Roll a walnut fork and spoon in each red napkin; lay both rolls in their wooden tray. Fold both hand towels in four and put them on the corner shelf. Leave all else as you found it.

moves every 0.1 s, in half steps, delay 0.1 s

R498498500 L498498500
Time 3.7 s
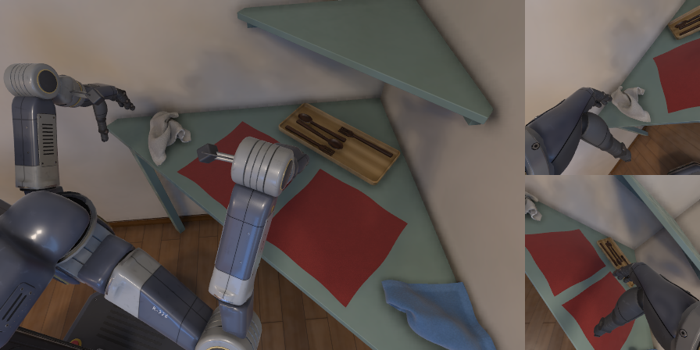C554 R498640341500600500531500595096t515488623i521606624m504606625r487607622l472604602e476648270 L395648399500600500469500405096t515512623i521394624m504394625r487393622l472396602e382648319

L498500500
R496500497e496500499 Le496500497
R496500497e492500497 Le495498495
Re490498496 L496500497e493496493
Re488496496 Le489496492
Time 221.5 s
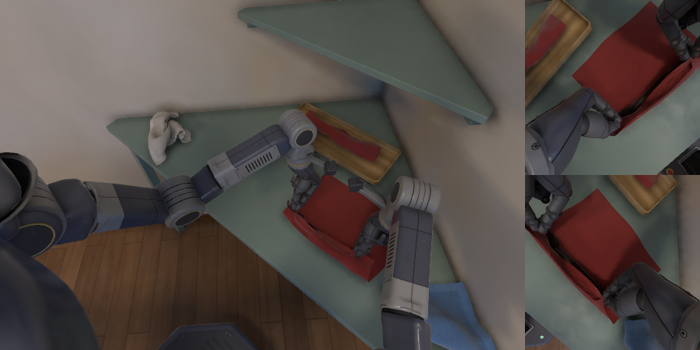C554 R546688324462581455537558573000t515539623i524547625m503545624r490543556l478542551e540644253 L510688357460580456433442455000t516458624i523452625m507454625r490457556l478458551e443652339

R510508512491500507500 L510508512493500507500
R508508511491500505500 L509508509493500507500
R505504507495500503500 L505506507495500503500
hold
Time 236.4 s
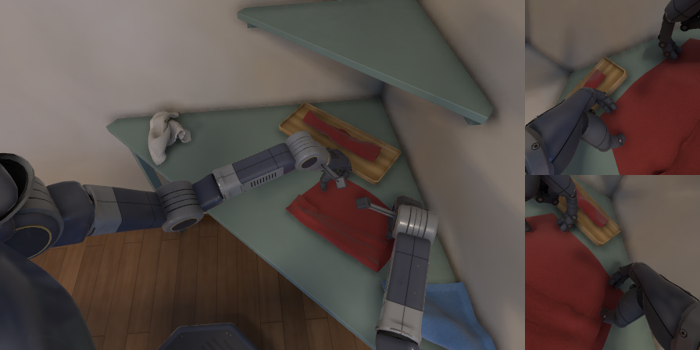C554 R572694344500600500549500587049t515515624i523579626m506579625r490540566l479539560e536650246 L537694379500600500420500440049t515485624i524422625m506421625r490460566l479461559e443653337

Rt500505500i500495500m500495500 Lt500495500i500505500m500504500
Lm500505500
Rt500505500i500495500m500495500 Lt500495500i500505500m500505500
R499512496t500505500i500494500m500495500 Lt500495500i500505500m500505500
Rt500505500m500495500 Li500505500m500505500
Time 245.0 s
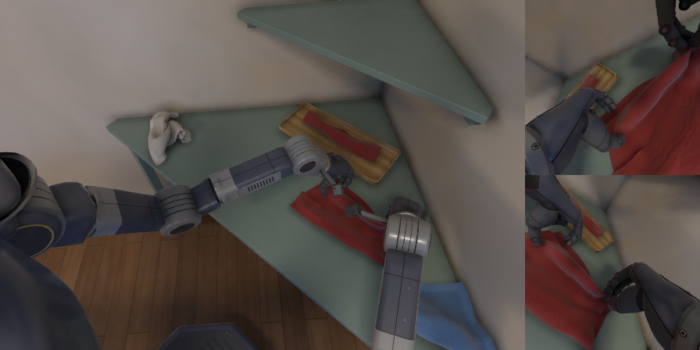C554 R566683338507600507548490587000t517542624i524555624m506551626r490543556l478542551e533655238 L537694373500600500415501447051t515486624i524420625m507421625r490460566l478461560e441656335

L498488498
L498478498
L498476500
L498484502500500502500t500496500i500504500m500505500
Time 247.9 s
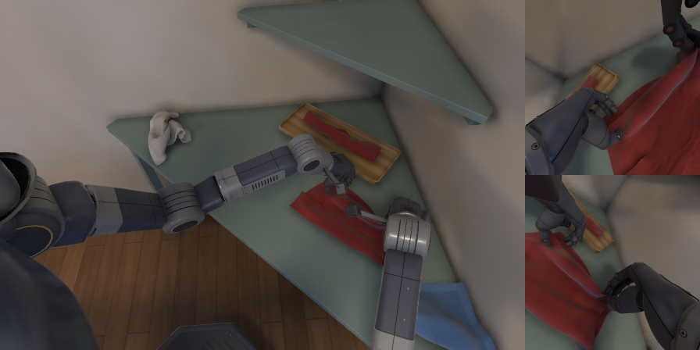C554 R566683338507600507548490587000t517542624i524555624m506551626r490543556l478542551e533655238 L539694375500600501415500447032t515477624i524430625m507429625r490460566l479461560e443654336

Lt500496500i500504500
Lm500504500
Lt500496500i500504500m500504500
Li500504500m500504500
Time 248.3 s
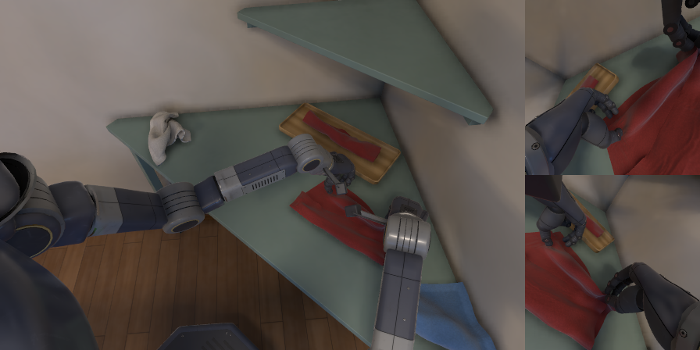C554 R566683338507600507548490587000t517542624i524555624m506551626r490543556l478542551e533655238 L539694375500600500415500447026t515475624i524434625m507434625r490460566l479461560e443654336

Lt500496500m500504500
Li500504500m500504500
Lt500496500i500504500m500504500
Lt501496500i500504500m500504500
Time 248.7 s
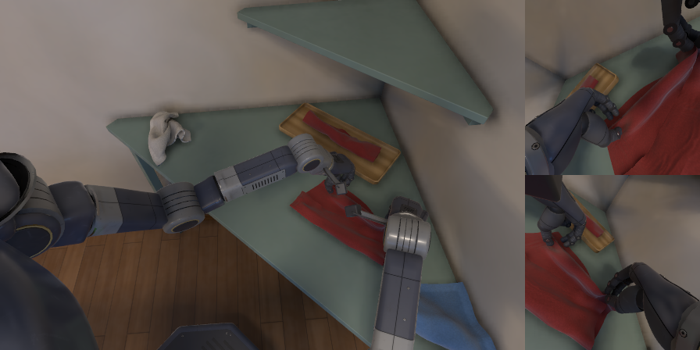C554 R566683338507600507548490587000t517542624i524555624m506551626r490543556l478542551e533655238 L539694375500600500415500447019t514472624i524438625m507438625r490460566l479461560e443654336

Lt501496500i500504500m500505500
Lt501495500i500504500m500505500
L496508499500500500500t500495500i500504500m500505500
Lt500495500i500504500m500505500
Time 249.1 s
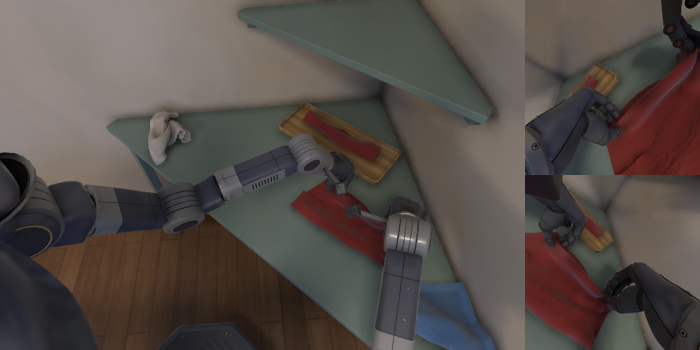C554 R566683338507600507548490587000t517542624i524555624m506551626r490543556l478542551e533655238 L539694375500600500415500447013t515470624i524442625m507443625r490460566l479461560e444654336

Lt500494500i500505500m500505500
L496508499t501494500i500505500m500505500
Lt501493500i500505500m500505500
L496508499t501493499i500505499m500505500
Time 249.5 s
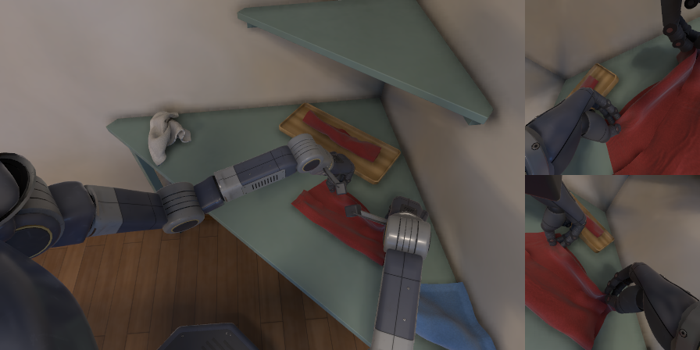C554 R566683338507600507548490587000t517542624i524555624m506551626r490543556l478542551e533655238 L539694375500600500415500448002t514466625i524447626m507450625r490460566l479461560e443654336

Li500506499
L496508499t501488496i498505498m499505497l500500499
Lt502480493i497508497m498508495r500500497l500500497
Lt503473490i496510496m498511493
L496506499r500500497
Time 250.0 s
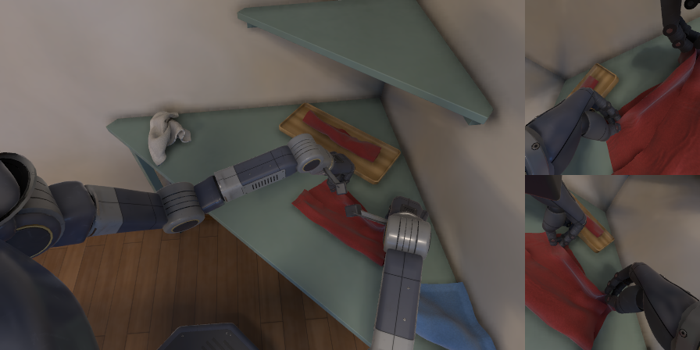C554 R566683338507600507548490587000t517542624i524555624m506551626r490543556l478542551e533655238 L540694375500600500415500448000t514464625i524451625m506452626r490460565l479461559e443654336

Lr500500497l501500498
L496508499l501499498
Lr500500497l501499498
Lr500500497l500500498
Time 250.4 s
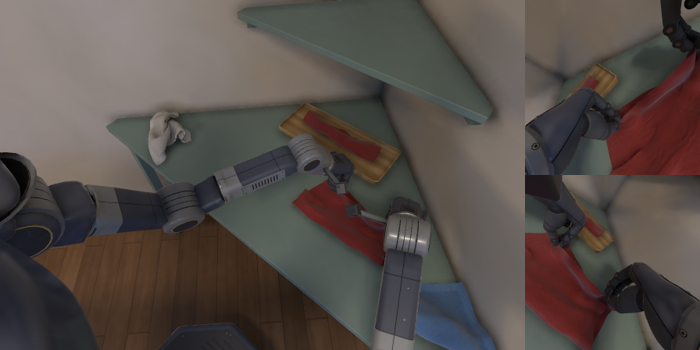C554 R566683338507600507548490587000t517542624i524555624m506551626r490543556l478542551e533655238 L540694375500600500415500448000t515462625i523451625m506451626r490460561l479460555e443654336

Ll500500498
Lr500499497l500500498
Ll500499498
hold
L494500497500500500500r499499499l500499499
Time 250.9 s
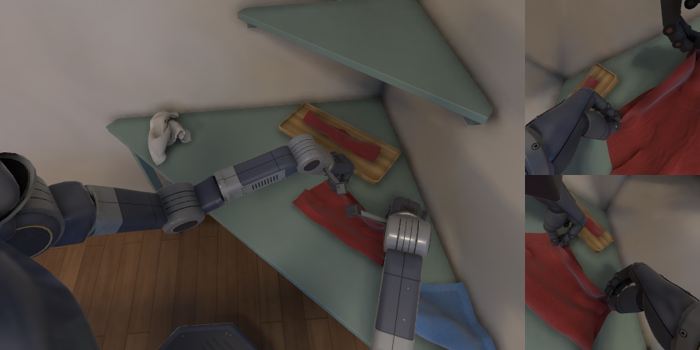C554 R566683338507600507548490587000t517542624i524555624m506551626r490543556l478542551e533655238 L540694375500600501415500448000t515462625i523451625m506451626r490459557l479460552e443654336

L492492497502500498500l500499499
L491486494503500496500r500499499
L491480493503500496500i497511495r500498499
L491478493503500496500
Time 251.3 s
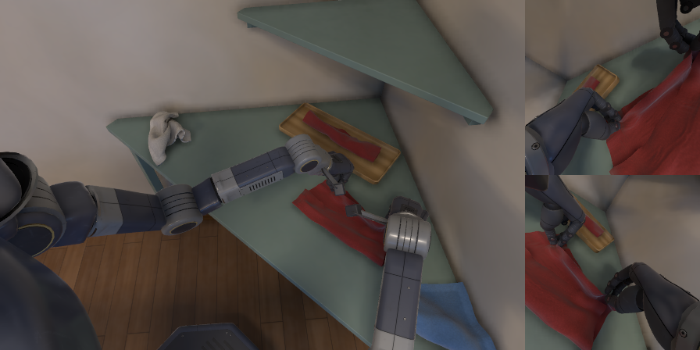C554 R566684338507600507548490587000t517542624i524555624m506551626r490543556l478542551e533655238 L539693374501600501415502448000t515461625i523451625m506451626r490458556l478458551e442655335

R496498497 L489480490505500497500
R496498497502500498500 L487482490
R494498497 L486480488503500496500
R493496495 L482480485503500496500
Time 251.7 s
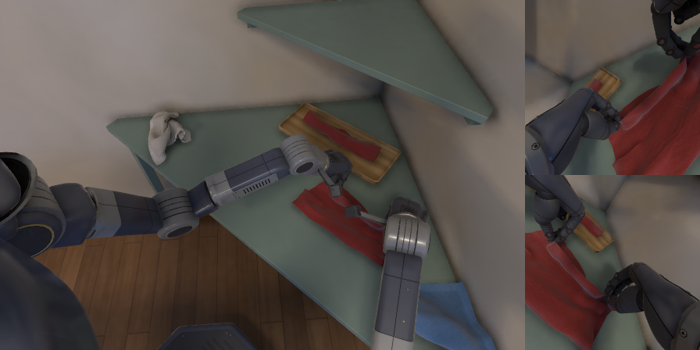C554 R566683338507599508548490587000t517542624i524555624m506551626r490543556l478542551e532656237 L537689372503600504415505448000t515461625i524451625m507451626r490457556l478458551e440657334

R493496495 L482482485504500499500
R493496495502500498500 L482484485504500499500
R493496493 L480488483503500496500
R491496491503500496500 L480490483505500495500
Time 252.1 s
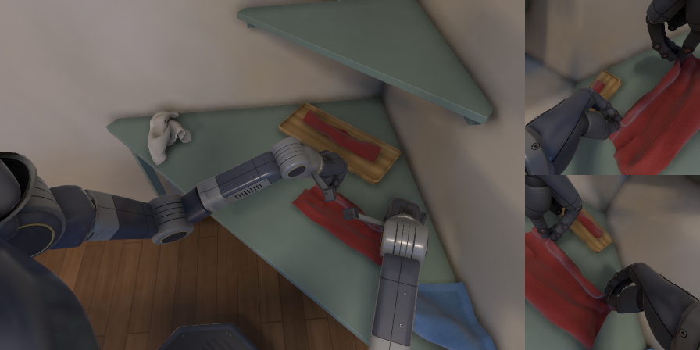C554 R565683337508599509548488587000t517542624i524555624m506551626r490543556l478542551e531657236 L533684369506600507415509448000t515461625i524451625m507451626r490457556l478458551e436660332

R489496490505500495500 L481490481507500495500
R486496488507500495500 L479490478507500495500
R482496485507500495500e483514479 L477492478505500495500
R478498482507500495500 L475492478507500493500
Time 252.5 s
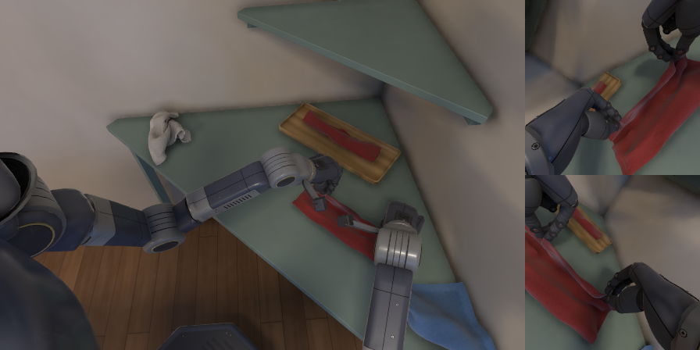C554 R563682334511599513548483586000t517542624i524555624m506551626r490543556l478542551e528659233 L529682365510599512416515448000t515461625i524451625m506451626r490457556l478458551e431664329

R477498480505500495500 L473494478507500493500
R473498478505500495500 L473496476507500495500
R475496478505500495500 L475496476507500495500
R484498487 L484496485
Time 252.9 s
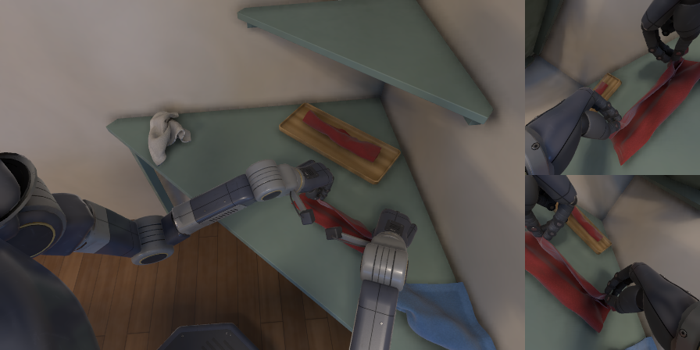C554 R558682330515597517547477585000t517542624i524555624m506551625r490543556l478542551e522664228 L524681360515597517417521449000t515461625i524451625m506451626r490457556l478458551e425668324

hold
R498500500 L498500500
hold
hold
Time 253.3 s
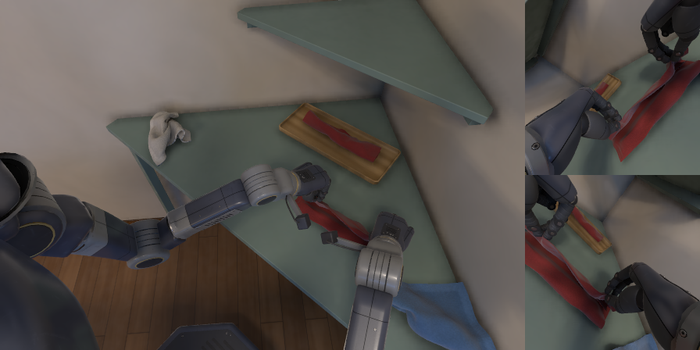C554 R557682329516597518547477585000t517542624i524555624m506551625r490543556l478542551e519666227 L523681359515597518417522449000t515461625i524451625m506451626r490457556l478458551e423669322

R488500488504500499500 L488502488503500496500
R479504478507500495500 L479504477505500495500
R476506474505500495500 L476506474507500495500
R475506476505498495500 L477506476507500495500
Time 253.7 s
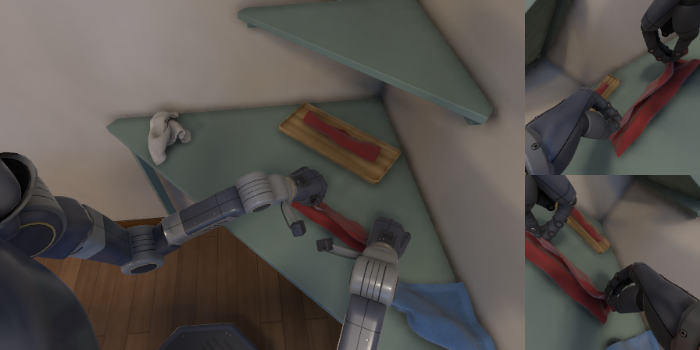C554 R555682327517596520547474584000t517542624i524555624m506551625r490543556l478542551e513668225 L521682356517597520417525450000t515461625i524451625m506451626r490457556l478458551e420671319

R479510478505498495500 L479508478505500495500
R481508481505500495500 L481508481505500495500
R481508481505500497500e433514500 L481508481505500495500
R482508483505500497500 L483508481
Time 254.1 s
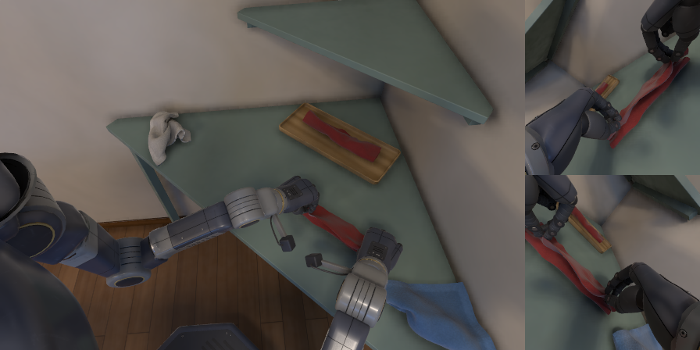C554 R550684322521595525545468583000t517542624i524555624m506551625r490543556l478542551e499673222 L516684351521595524418531451000t515461625i524451625m506451626r490457556l478458551e413673313

R484510483 L484510483502500498500
R484510485502500498500 L486512486503500496500
R486508488503500496500e396498559 L484512485503500496500
R486508488e413490551 L486512486
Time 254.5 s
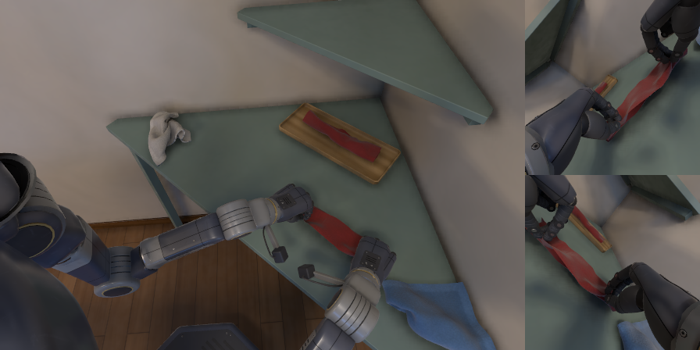C554 R548686319522594527545466583000t517542624i524555624m506551625r490543556l478542551e479675229 L514686348523594526419533452000t515461625i524451625m506451626r490457556l478458551e408674308

R486512488500500498500 L488514486502500498500
R492514487502500498500 L490514488504500499500
R493510491 L493508493
hold
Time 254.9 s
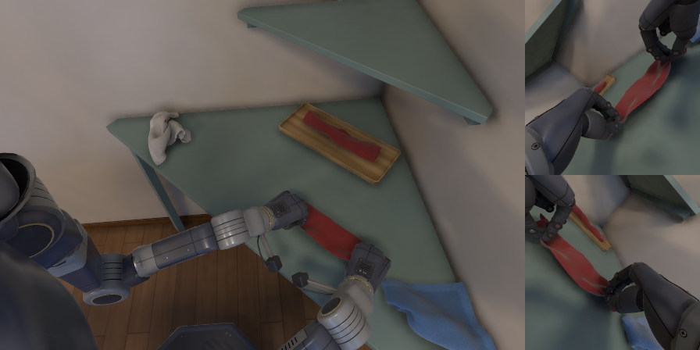C554 R545689317524593529544463582000t517542624i524555624m506551625r490543556l478542551e464672237 L511689346525593528420536453000t515461625i524451625m506451626r490457556l478458551e404675304

hold
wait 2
Rt501521491m499490494 L498500498t502477491i497510496
R498500498t500512495i498497499m500496497r500499502l500499501 Lt501485494i498503498m499504496r500501502l500501501
R496502497t499497498i499506500m500507499r500499503l501498505 L496502497t500501498i500490501m500491499r500501504l500501503
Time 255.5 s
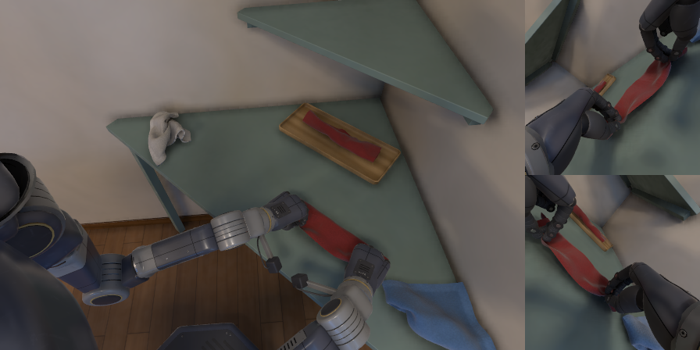C554 R545689317524593529544463582000t517542624i524555624m506551625r490543556l478542551e462672237 L511689346525593528420536453000t515461625i524451625m506451626r490457556l478458551e404675304

R496502497t498486500i500511501m501515500r500498508l500499506 L496502497t499511499i500484500m500484500r500504507l501503506
R497500495t498483501i501511501m500517501r500499505l501498507 L496500497t499515500i500484500m500482500r500502508l501502507
Rm500511501 Li499488500m500487501
R496498497t500494500i500503500r500500502 L497498495t500506501i499495500m500495500
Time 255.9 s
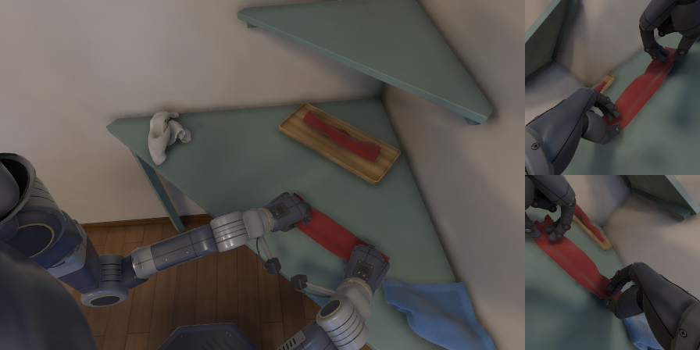C554 R545690316524593529544463582017t515532624i524564625m506564625r490541562l478540557e461671237 L510690345524593528420536453016t515468624i524438625m506438625r490460563l479461556e403675304

R496498497 Ll500500501
R497498495r500500502l500500501 L497500495r500500501
Rr500500502 L496498497498500500500t500499500
R496492499493500505500 L498492498493500505500
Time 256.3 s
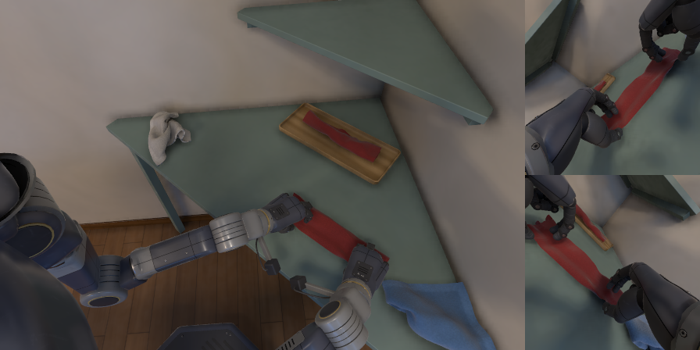C554 R544689316524593528544463582026t515526624i524567625m506568625r490541564l479539559e460671238 L510690345524593528420536453027t515475624i523433625m506432625r490460565l479461559e403675303

R498486502486500510500r500499501 L498488500486500512500
R502486498486502512500 L500488500486500512500
R501492496486500512500e634512422 L500488500488500510500
R497494495486500512500e666494407 L500488498488500510500
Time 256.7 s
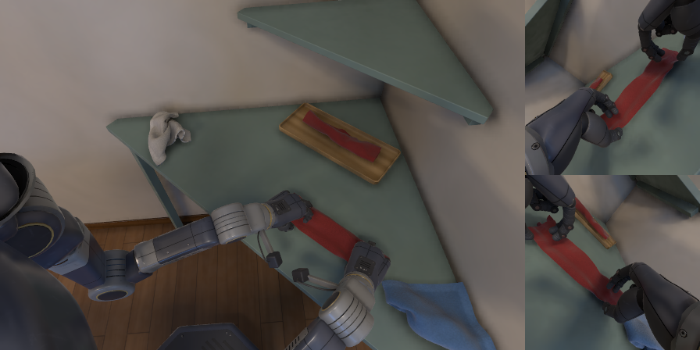C554 R544687316519596521546472584026t515526624i524567625m506568625r490540566l478539560e472674233 L510688344519596521418527450026t515474624i523433625m506432625r490460566l478461559e407675307

R498492500486500514500 L502488500484500514500
R502490502483502518500 L501492504481500517500
R503488509481500517500 L503492507479500519500
R503490507479500517500 L503492507479500519500
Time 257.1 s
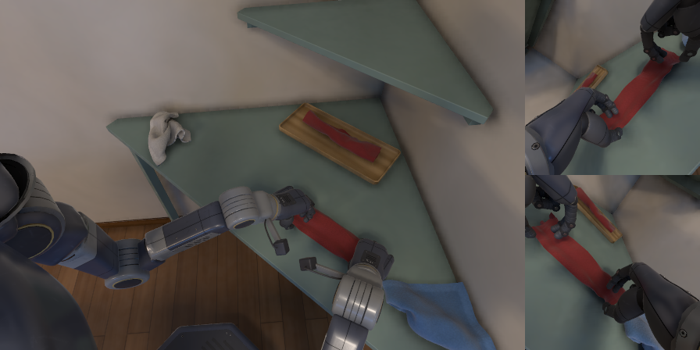C554 R544686315508599509548488587026t515526624i524567625m506568625r490540566l478539560e504671221 L510686344508599509416512448026t515474624i523433625m506432625r490460566l478461559e414673314

R503492507479500519500 L503492507479500517500
R503494507481500519500 L505494507479500517500
R503496507481500517500 L507496507479502517500
R501498506481500515500 L505496509481500517500
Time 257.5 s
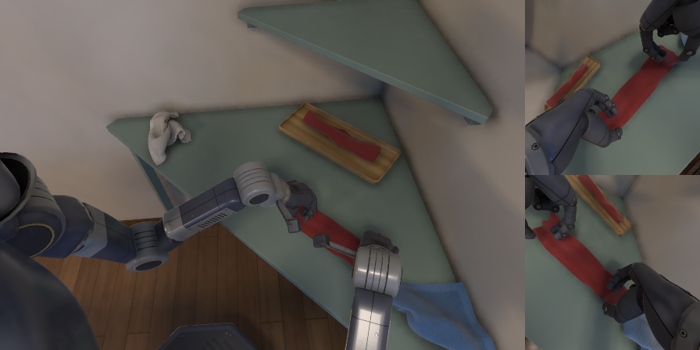C554 R544685316496600495549506587026t515526624i524567625m506568625r490540566l478539560e522664227 L510685345496600495415494447026t515474624i523433625m506432625r490460566l478461559e424669322

R499498504488500510500 L501496504488500510500
R500498502 L500498500
hold
hold
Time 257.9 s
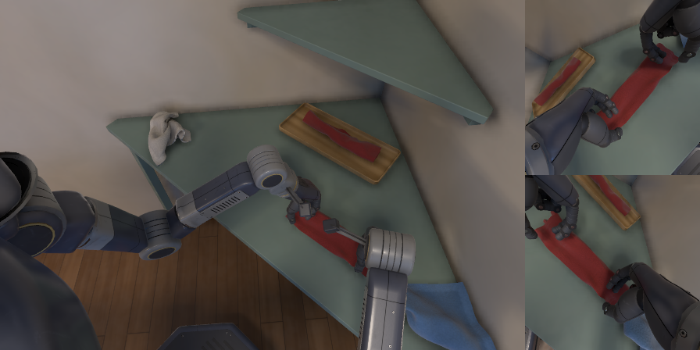C554 R545685317486598484548520586026t515526624i524567625m506568625r490540566l478539560e528660231 L511685346487598484416480449026t515474624i523433625m506432625r490460566l478461559e429666326

R505500507498500502500 L507500507498500502500
R512500516493500505500 L516502513495500505500
R513500518493500505500 L520502513493500507500
R512502516493500505500 L517502511493498507500
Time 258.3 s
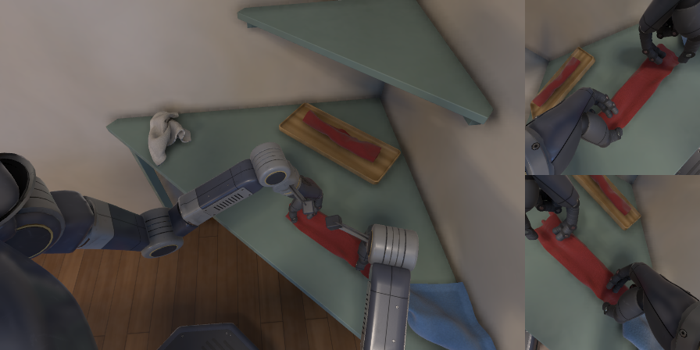C554 R546685318485597482547523585026t515526624i524567625m506568625r490540566l478539560e530658234 L513685347485597482417478450026t515474624i523433625m506432625r490460566l478461559e431665327

R507502509493500505500 L509502507495498505500
R503502505495500505500 L505502505495500503500
R500502502497500504500 L502502502
R500504500 L500504500498500502500
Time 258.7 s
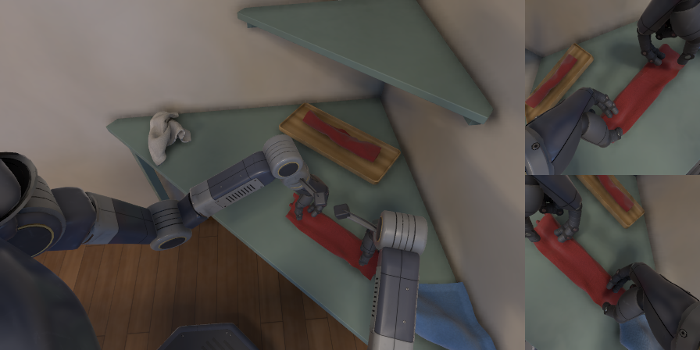C554 R548685321480595477546529584026t515526624i524567625m506568625r490540566l478539560e533655238 L516686349480595477418471450026t515474624i523433625m506432625r490460566l478461559e436662330

R498508500e504498499 L498508500
R498508500 L498508500
hold
R498500500
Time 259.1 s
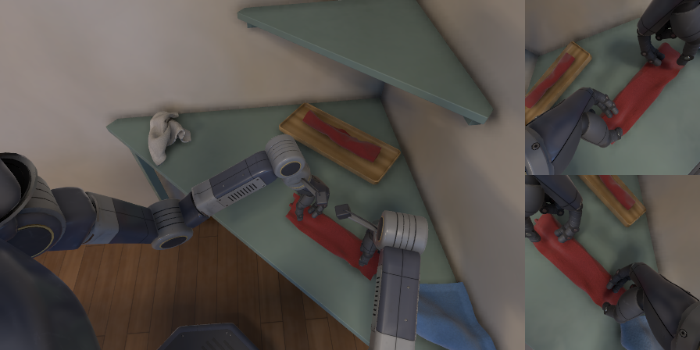C554 R548687321480595477546530584026t515526624i524567625m506568625r490540566l478539560e534654238 L516687349480595476418470451026t515474624i523433625m506432625r490460566l478461559e436662330

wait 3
R498500498 L496500497
L496502497
R496500499
R496502499 L498502500
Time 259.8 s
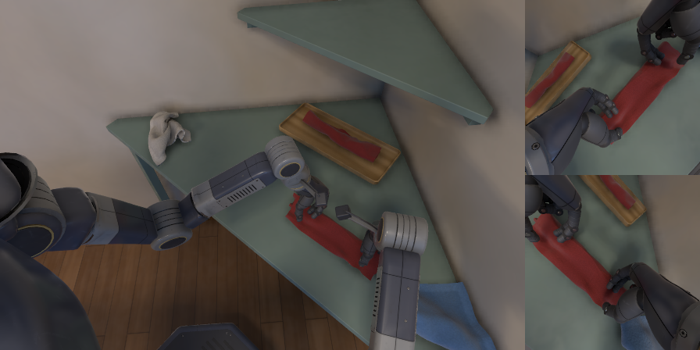C554 R548687321480595477546530584026t515526624i524567625m506568625r490540566l478539560e534655237 L516688349480595476418470451026t515474624i523433625m506432625r490460566l478461559e436662330

L498502500
R498502498 L496502499
L496502497
hold
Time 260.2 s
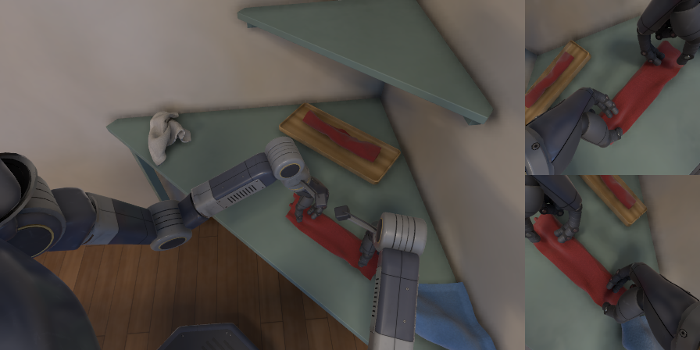C554 R548688321480595477546530584026t515526624i524567625m506568625r490540566l478539560e533655237 L516688349479595476418470451026t515474624i523433625m506432625r490460566l478461559e435662330

L498500498
R498500500 L498502500
L498502500
R496502497 L498502500
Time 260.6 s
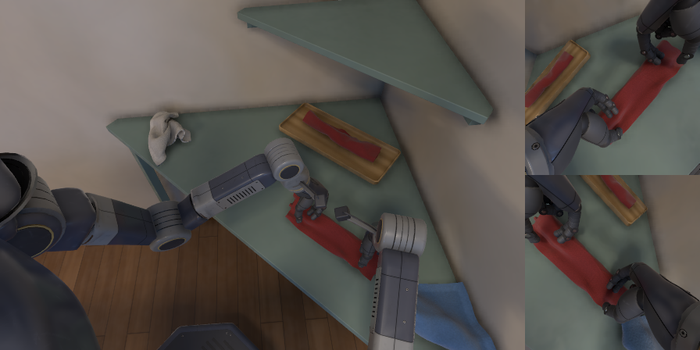C554 R548688321480595477546530584026t515526624i524567625m506568625r490540566l478539560e533655237 L516689349480595477418470451026t515474624i523433625m506432625r490460566l478461559e435662329

hold
hold
hold
L496500497
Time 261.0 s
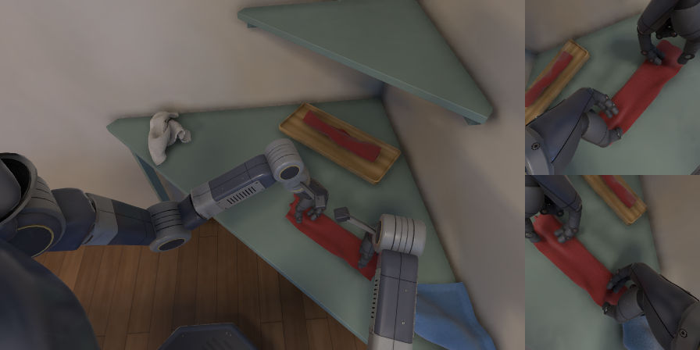C554 R548689321480595477546530584026t515526624i524567625m506568625r490540566l478539560e533655237 L516689349480595476418470451026t515474624i523433625m506432625r490460566l478461559e435662329

R498500500 L496502497
R498502500
L498504500
R496502497 L496504497
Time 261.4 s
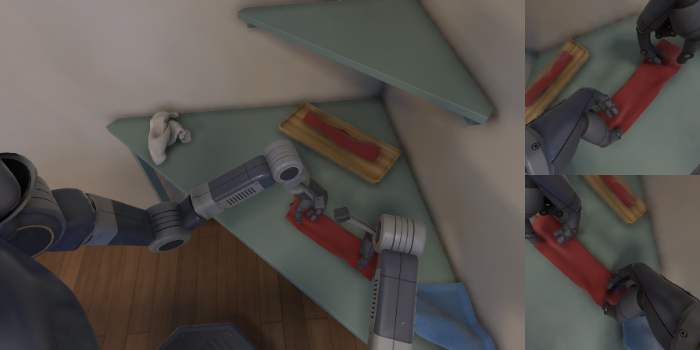C554 R548689321480595477546530584026t515526624i524567625m506568625r490540566l478539560e533655237 L516690348480595477418470451026t515474624i523433625m506432625r490460566l478461559e435663329

L496504497
R496502497 L494504497
R495502495 L493502495
R491504493m501500500 L491502493m500499501
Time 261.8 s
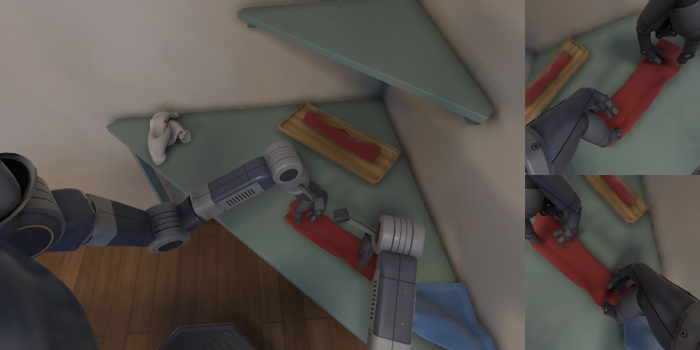C554 R548690320480595477546530584026t515526624i524567625m506568625r490540566l478539560e533656237 L515691348480595477418471451026t515474624i523433625m506433625r490460566l478461559e434663329

R489504490 L491502491500500500500i501499500
R490504488 L489500490
R490504488 L490502488m500499501
R489502490 L489502490
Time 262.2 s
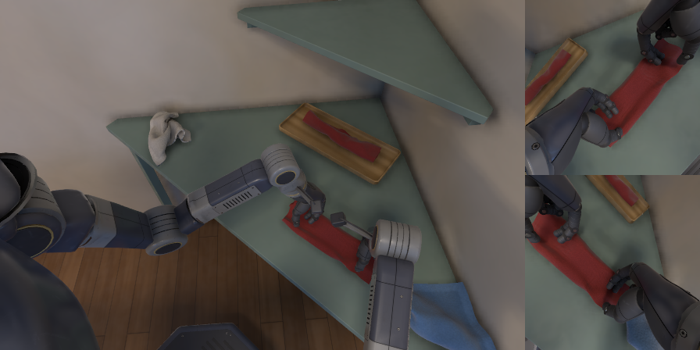C554 R546690319480595477546530584026t515526624i524567625m507567625r490540566l478539560e531657235 L514691347480595477418471451026t515474624i524433625m506433625r490460566l478461559e433664328

R487500490m499500501 L489502490
R490500488 L490504488
R490502488 L490502488
R491500491 L489502490i499501500
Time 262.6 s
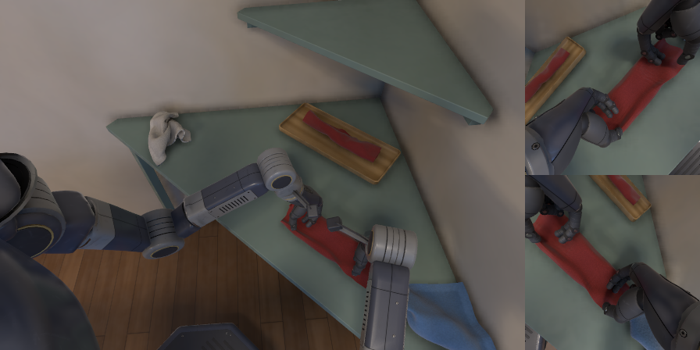C554 R544691316480595477546530584026t515526624i524567625m506567626r490540566l478539560e529659233 L512691344480595477418471450027t515474624i524432625m506432626r490460566l478461559e431666326

R493498495 L491500493
R495498495 L495500495
Rm500500499 L496500497
Lm500500499
